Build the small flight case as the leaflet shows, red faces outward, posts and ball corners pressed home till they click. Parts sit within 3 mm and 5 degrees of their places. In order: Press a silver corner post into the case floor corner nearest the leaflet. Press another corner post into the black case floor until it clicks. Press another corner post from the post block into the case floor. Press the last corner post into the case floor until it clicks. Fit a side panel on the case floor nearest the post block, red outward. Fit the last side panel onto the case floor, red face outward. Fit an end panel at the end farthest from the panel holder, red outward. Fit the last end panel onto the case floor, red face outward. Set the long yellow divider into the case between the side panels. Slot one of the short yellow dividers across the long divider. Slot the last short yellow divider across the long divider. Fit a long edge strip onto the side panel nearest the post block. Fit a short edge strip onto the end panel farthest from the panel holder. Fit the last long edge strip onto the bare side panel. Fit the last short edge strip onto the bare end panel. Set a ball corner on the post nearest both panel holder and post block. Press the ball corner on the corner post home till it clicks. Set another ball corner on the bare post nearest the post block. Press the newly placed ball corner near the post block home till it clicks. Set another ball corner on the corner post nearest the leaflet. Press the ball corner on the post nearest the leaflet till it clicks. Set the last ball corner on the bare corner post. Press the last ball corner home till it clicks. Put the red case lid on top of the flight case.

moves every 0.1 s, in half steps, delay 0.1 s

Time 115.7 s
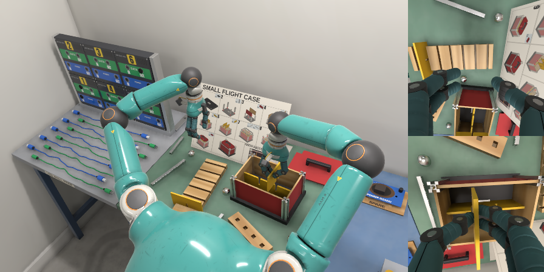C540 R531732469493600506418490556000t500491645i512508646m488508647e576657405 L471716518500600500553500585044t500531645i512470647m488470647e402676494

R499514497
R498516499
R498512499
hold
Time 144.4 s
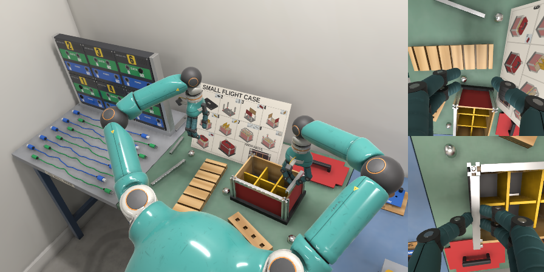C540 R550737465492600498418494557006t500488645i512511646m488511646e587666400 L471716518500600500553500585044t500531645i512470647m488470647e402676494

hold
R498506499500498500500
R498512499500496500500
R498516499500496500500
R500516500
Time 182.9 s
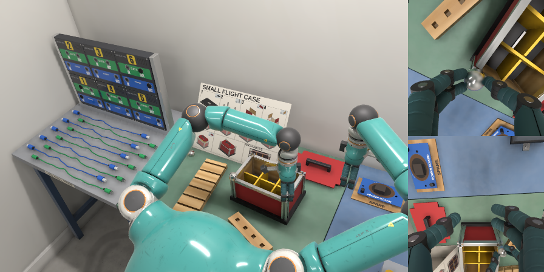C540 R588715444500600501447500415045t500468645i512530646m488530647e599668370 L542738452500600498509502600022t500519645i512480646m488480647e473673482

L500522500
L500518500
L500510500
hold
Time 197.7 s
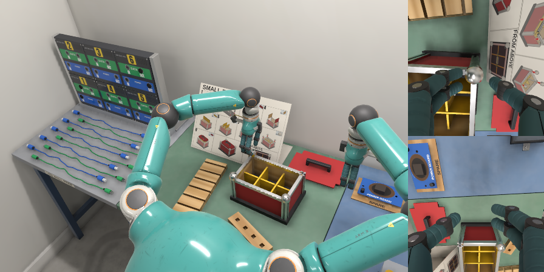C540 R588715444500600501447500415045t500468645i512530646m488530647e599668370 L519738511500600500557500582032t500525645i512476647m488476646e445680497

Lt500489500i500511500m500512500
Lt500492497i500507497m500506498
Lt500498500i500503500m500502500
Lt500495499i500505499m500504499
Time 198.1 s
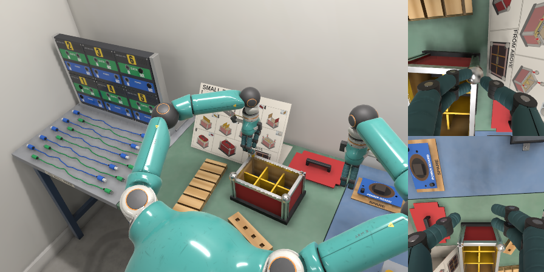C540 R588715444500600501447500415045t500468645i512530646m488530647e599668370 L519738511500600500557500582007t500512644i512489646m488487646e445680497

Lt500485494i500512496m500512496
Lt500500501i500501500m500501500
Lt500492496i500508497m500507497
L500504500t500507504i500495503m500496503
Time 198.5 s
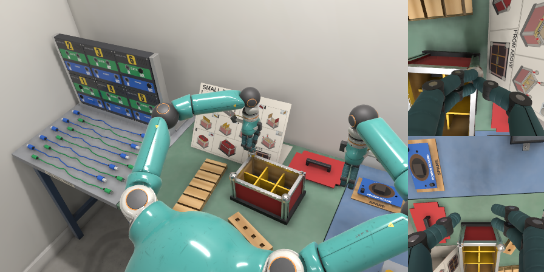C540 R588715444500600501447500415045t500468645i512530646m488530647e599668370 L519738511500600500557500582000t500506643i512494645m488493644e445680497

L500510500
L500516500
L500524500i500494502m500496502
L500530500i500492503m500495502
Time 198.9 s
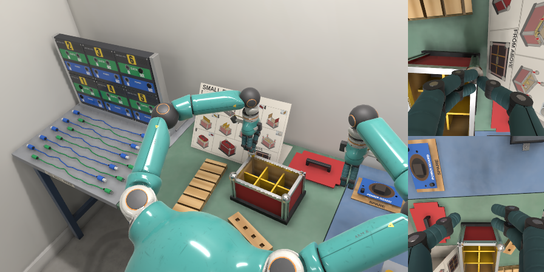C540 R588714443500600501447501415045t500468645i512530646m488530647e599668370 L519738510500600501557499582000t500511645i512495644m488493645e445680497

L499534502i500491504m500494503
L501534503i500489505m500492504
L501534503i500488506m500491505
Li500486507m500490506
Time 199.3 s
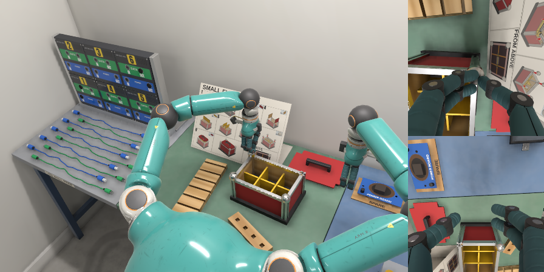C540 R588715443500600501447501415045t500468645i512530646m488530647e599668370 L519739510501600501557499582000t500511646i512495643m488494644e445680498

Li500485507m500489506
Li500484507m500488506
L502528501t500510500i500473506m500478506
L500518500t500518500i500461505m500466505
L496502498499498502500i500456503m500462504
L488480497499494502500i500459501m500463502
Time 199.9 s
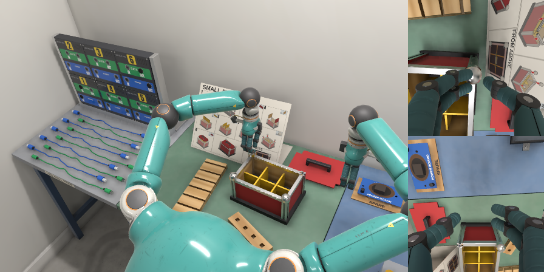C540 R588715444500600500447500415045t500468645i512530646m488530647e599669370 L519739511499600500557500582040t500525646i512467648m488469649e445681498

L476460505501486498500i500497499m500496499
L456480508500476500500i500514499m500511498
L439498511500466500500t500501500i500518500m500515499
L429500514500458500500i500512499e430486501
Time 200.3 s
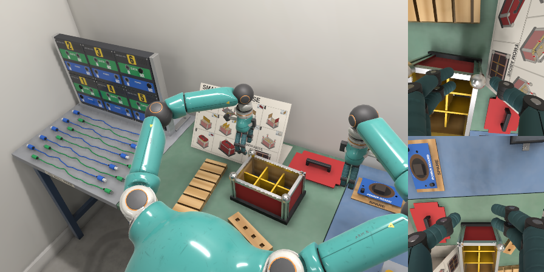C540 R588715444500600501447501415045t500468645i512530646m488530647e599668370 L510734512500600501541499591046t500529646i512466647m488467647e436678498

L423500513498454499500
L422500515498454499500
L420506516500454500500i500501500
L420516515500454500500
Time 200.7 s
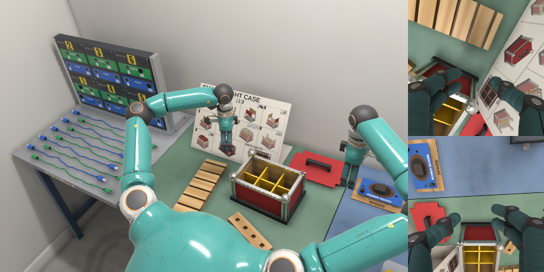C540 R588715444500600501447501415045t500468645i512530646m488530647e599668370 L493734516501600501507499600041t500530646i512471646m488471647e419676498

L420528515497454501500
L427544515497456501500
L434552514500460500500
L446552510500468500500
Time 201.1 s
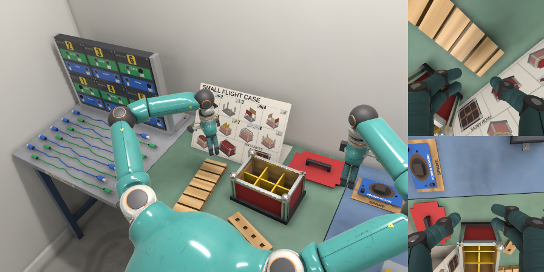C540 R588715444500600501447501415045t500468645i512530646m488530647e599669370 L476743519501600500474500597041t500530646i512471646m488471647e404680495

L460542507500476500500
L474528504500486500500
L486516503500492500500
hold
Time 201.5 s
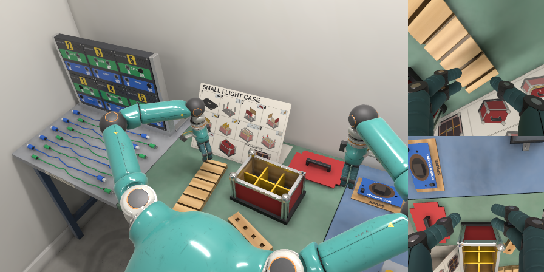C540 R588715444500600501447501415045t500468645i512530646m488530647e599669370 L470750520501600500461500592041t500530646i512471646m488471647e399682494

hold
hold
B500502497
B501508489
B502515477
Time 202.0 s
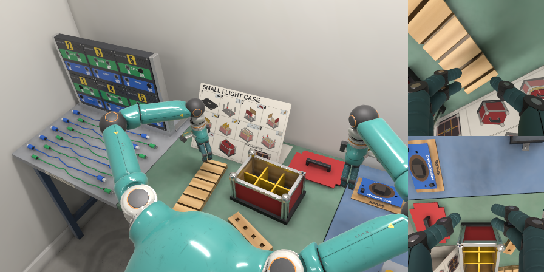C540 R588715442500600501446501416045t500468645i512530646m488530647e598669369 L471750521501600501463500593041t500530646i512471646m488471647e400682496

B502522467
B503527460
B504531455
B504531453
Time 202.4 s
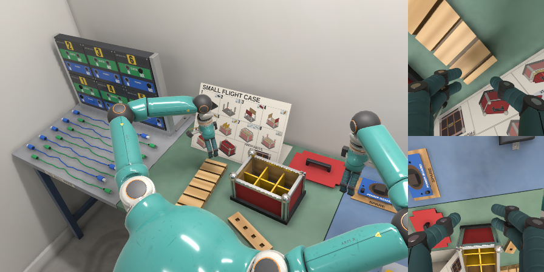C540 R587715435500600501437501423045t500468645i512530646m488530647e588669361 L479750527501600500474500597041t500530646i512471646m488471647e406682510

B504529456
B503525462
B502520470
B502512481
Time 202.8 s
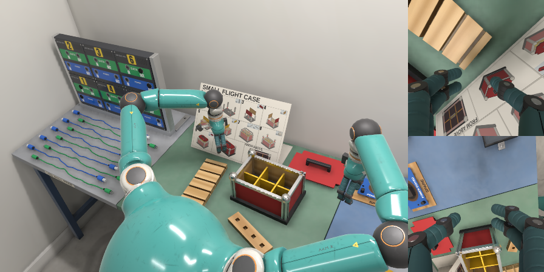C540 R584715428500600501428501431045t500468645i512530646m488530647e577669354 L489750532501600500486500599041t500530646i512471646m488471647e414682524

B501505492
hold
hold
hold
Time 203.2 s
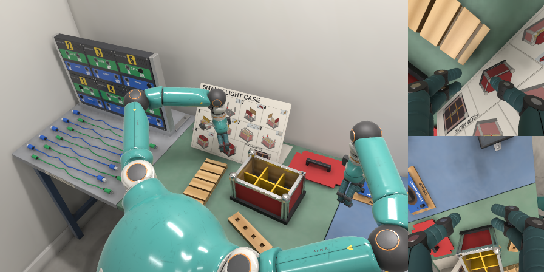C540 R584715427500600501427501432045t500468645i512530646m488530647e576669353 L490750532501600500487500599041t500530646i512471646m488471647e415682526

hold
hold
hold
hold
L495490507500498500500
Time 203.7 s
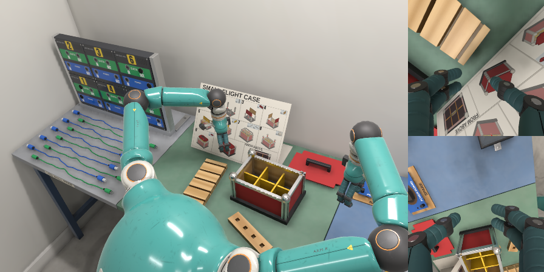C540 R584715427500600501427500432045t500468645i512530646m488530647e576669353 L490750532501600500487500599041t500530646i512471646m488471647e415682526

L488476514502496501500
L478454526504494502500
L469434537506490500500
L461418547508486501500
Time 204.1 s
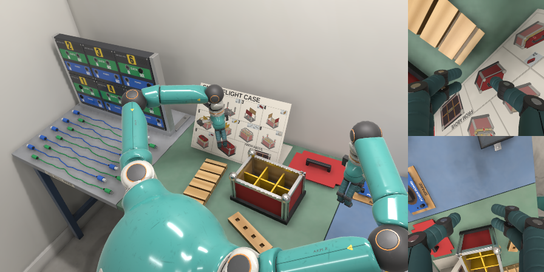C540 R584715427500600501427500432045t500468645i512530646m488530647e576669353 L487742537501600502483498599041t500530646i512471646m488471647e411680524

L454410553510484502500
L452408554510484502500
L449414546509484504500
L434434523507478503500
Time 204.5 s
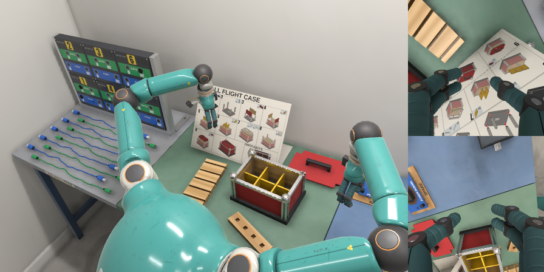C540 R584715427500600501427500432045t500468645i512530646m488530647e576669353 L476722548499600509471491595041t500530646i512471646m488471647e405676522

L422458505507472503500
L418486514508470506500
L427510535508474508500
L447532569505482509500
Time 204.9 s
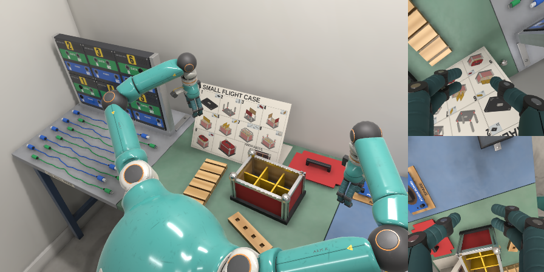C540 R584715427500600501427501432045t500468645i512530646m488530647e575669353 L460715552494599515453484587041t500530646i512471646m488471647e394677519

L468544597505488509500e516506509
L476548609505492509500e533502514
L479548613505494509500e545502517
L480552611505494509500e554510520
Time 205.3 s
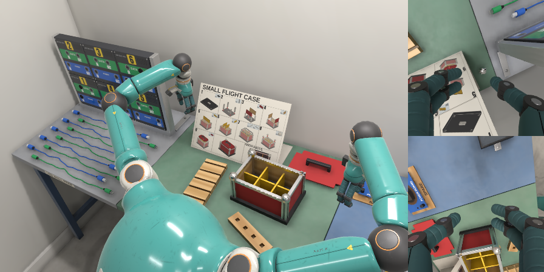C540 R584715427500600501427500432045t500468645i512530646m488530647e576669353 L452724573486598517447478582041t500530646i512471646m488471647e401679521

L481560609504494506500
L491576596499496502500
L503590577495496496500
L517602544490498487500
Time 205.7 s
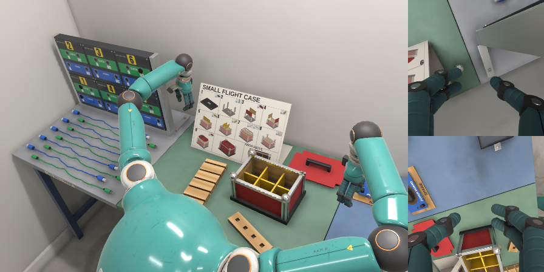C540 R584715427500600501427501432045t500468645i512530646m488530647e575669353 L448739595482597515444477579041t500530646i512471646m488471647e416685527

L528604512484502480500
L531590487482502480500
L529572473484502480500
L522548472488502486500
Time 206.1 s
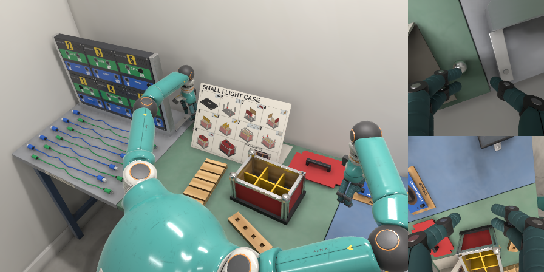C540 R584715427500600501427501432045t500468645i512530646m488530647e575669353 L454760596495600503442495581041t500530646i512471646m488471647e420696529

L514526482493502491500
L508512490
hold
hold
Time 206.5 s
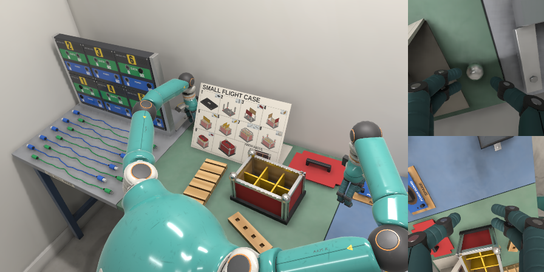C540 R584715427500600501427501432045t500468645i512530646m488530647e575669353 L456766592501600498443502582041t500530646i512471646m488471647e419697529

hold
L500508500
L500518500
L500528500
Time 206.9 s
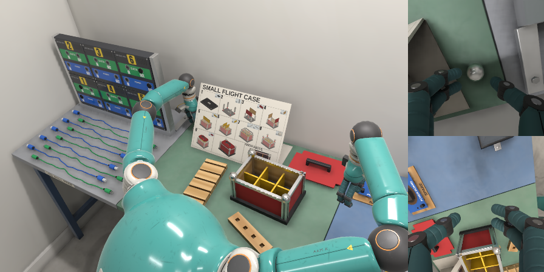C540 R584715427500600501427500432045t500468645i512530646m488530647e576669353 L456768592501600498443502582041t500530646i512471646m488471647e419698529

L502534501
L502530501
L500520500
L500510500
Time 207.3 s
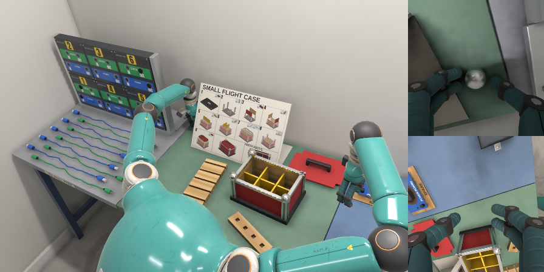C540 R584715427500600501427500432045t500468645i512530646m488530647e576669353 L457774592501600498443502582041t500530646i512471646m488471647e420701529

L500504500
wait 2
Lt500495500i500505500m500506500
hold
Lt500495500i500505500m500506500
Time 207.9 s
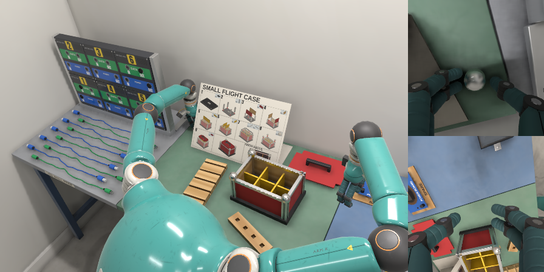C540 R584715427500600501427500432045t500468645i512530646m488530647e576669353 L456774592501600499443501582035t500527646i512475646m488475647e420701529

Lt500495500i500505500m500506500
Lt500495500i500505500m500506500
Lt500495500i500505500m500506500
Lt500495500i500505500m500506500
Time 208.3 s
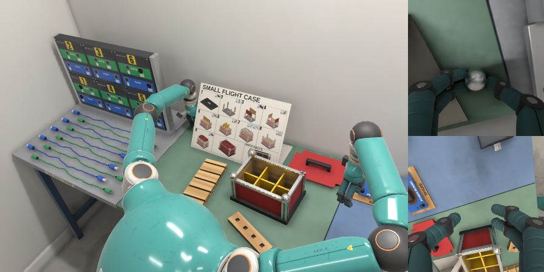C540 R584715427500600501427500432045t500468645i512530646m488530647e576669353 L457774592501600499443501582027t500523646i512479647m488480647e420701529

Lt500496499i500502500m500504499
Lt500488495i500508497m500509496
Lt500480492i500514495m500515494
L498496499t500478491i500516494m500517493
L498482499
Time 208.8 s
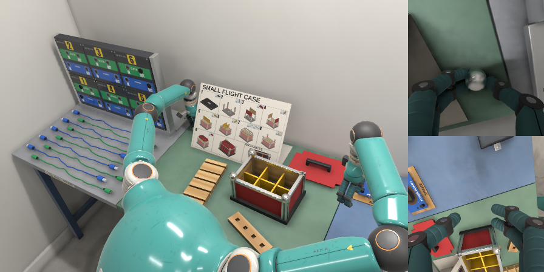C540 R584715427500600501427500432045t500468645i512530646m488530647e576669353 L457774592501600499443501582023t500522645i512481646m488482647e420701529

L495464502502498501500m500517493
L486446503503496503500i500516494
L477428503506496507500
L467408506510496508500
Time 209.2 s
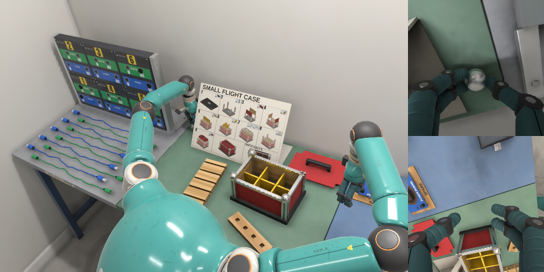C540 R584715427500600501427500432045t500468645i512530646m488530647e576669353 L454765593499600500441499581022t500521645i512481646m488482647e416695528

L468398498509496510500
L476392484509500510500
L500404463505510509500
L530430439499518508500e480464485
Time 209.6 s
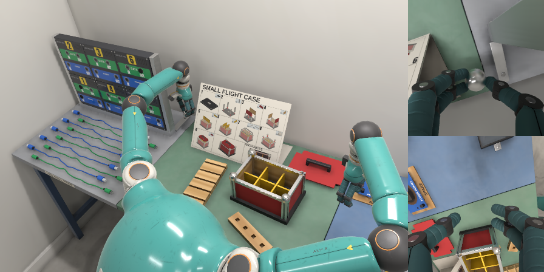C540 R584715427500600501427500432045t500468645i512530646m488530647e575669353 L449742591492599508441489580022t500521645i512481646m488482647e409685526

L552454422495524507500e488468486
L562470413494528504500e494482493
L565480412493528501500e500488496
L567482413493528501500
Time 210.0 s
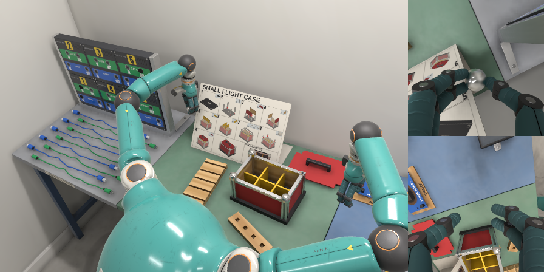C540 R584715427500600500427500432045t500468645i512530646m488530647e576669353 L460732574489599507458489590022t500521645i512481646m488482647e407680524

L568480414493528501500
L568480414493530501500
L566480415491528501500
L567482413493528501500
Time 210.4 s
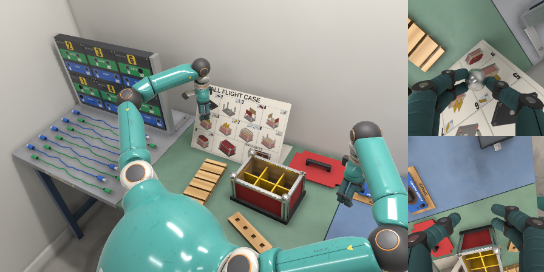C540 R584715427500600501427500432045t500468645i512530646m488530647e575669353 L475728554490599505479493598022t500521645i512481646m488482647e413678524

L568484414493528501500
L570484414494526500500e550486499
L570486414496526500500e558482496
L570490414497526501500e563484494
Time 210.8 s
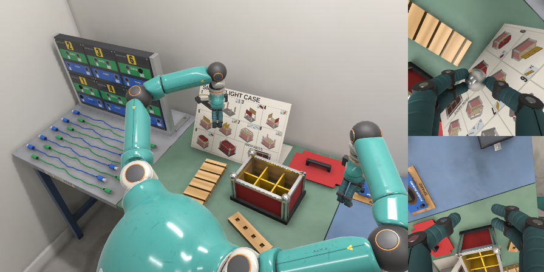C540 R584715427500600501427500432045t500468645i512530646m488530647e575668353 L490724535490599502500497600022t500521645i512481646m488482647e424675524

L575492414497524501500e571486491
L575492414496524500500
L575494414497524501500
L577496415500522500500
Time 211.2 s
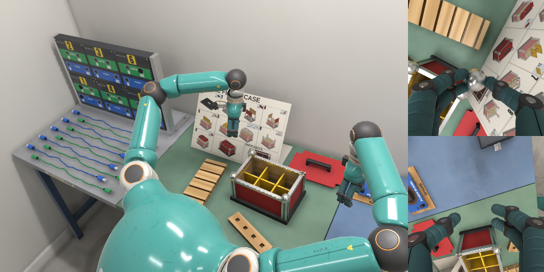C540 R584715427500600500427500432045t500468645i512530646m488530647e576669353 L506722515489599502519500598022t500521645i512481646m488482647e441672521

L578498416500520500500
L578502416500520500500
L578504417502520501500e591492453
L579502418502520501500e588490444
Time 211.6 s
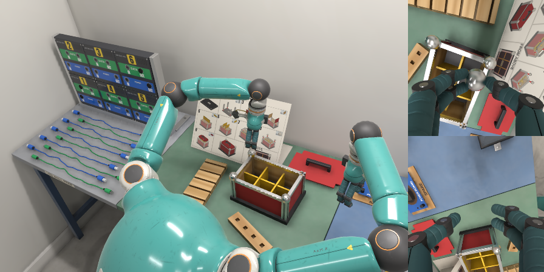C540 R584715427500600500427500432045t500468645i512530646m488530647e575668353 L524723496489599505534499594022t500521645i512481646m488482647e461671512

L581504419502520501500
L583510420500520500500
L588522435497520497500
L591540464494518493500
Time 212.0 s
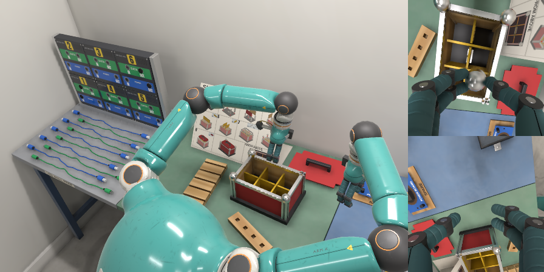C540 R584715427500600501427500432045t500468645i512530646m488530647e576669353 L542724478489599507549499587022t500521645i512481646m488482647e480673497

L584552491491514490500
L567554517489510489500
L547546528489506489500
L529532525493502491500
